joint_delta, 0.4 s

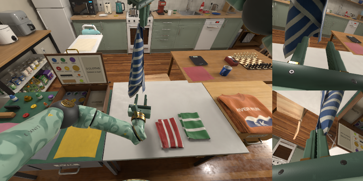R joints 117 1 -88 47 132 -116 40, 583 -28 1404, 35 1 -94, -67 71 -24, 2. L joints 65 4 -120 84 4 -108 -24, 514 -29 1052, 99 -13 2, -13 -99 2, 37. Torso joints 484. Base. Head 0 46. Camera 108 0 1523, 70 0 -72, 0 -100 0

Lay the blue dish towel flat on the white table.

R500500500501500500499499 L503491494486503504482500 B500500500
